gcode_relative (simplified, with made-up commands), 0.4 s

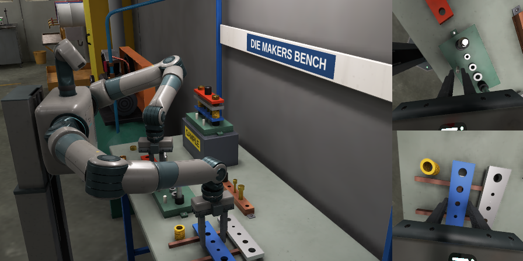R 550 -474 28, 0 0 -100, 97 24 0, 60. L 382 -131 96, 0 0 -100, 99 -13 0, 22. Base. Camera 393 -1531 832, 10 93 -36, 99 -11 -2

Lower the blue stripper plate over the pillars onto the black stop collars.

T1 G91 G1 X0.0 Y0.0 Z0.0 A0.0 B0.0 C0.0 S49.6
T2 G91 G1 X0.3 Y-0.2 Z-0.1 A0.0 B0.0 C0.0 S0.3
